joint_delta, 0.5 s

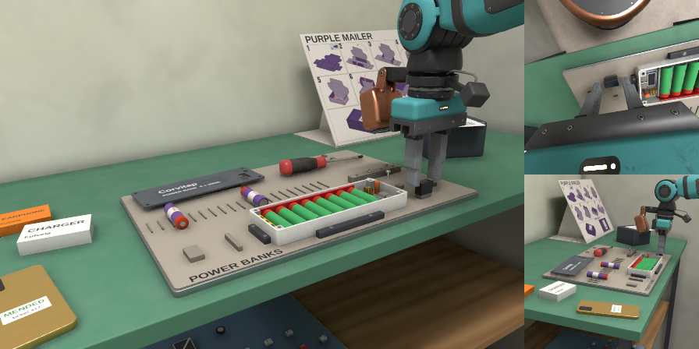R joints 13 -23 127 0 76 -11, 407 -78 896, 0 0 -100, 4 100 0, 37. Camera 25 431 1106, 82 -47 -32, -51 -86 -5

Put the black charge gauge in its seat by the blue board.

R500501502500497500463
